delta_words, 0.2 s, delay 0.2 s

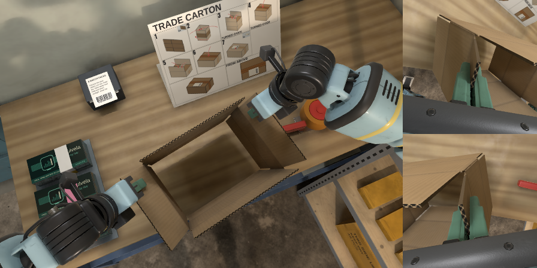R 121 652 294, -30 95 7, 75 19 63, 3. L -143 661 121, 32 80 50, 74 -54 39, 3. Base. Camera 967, -1 94 34, 100 1 0

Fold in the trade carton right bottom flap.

R right 16 down 30 near 9 tipnear 14 ccw 16 tipright 6 close 3 L right 6 down 28 near 1 tipnear 11 ccw 16 tipright 8 close 2 B500500500
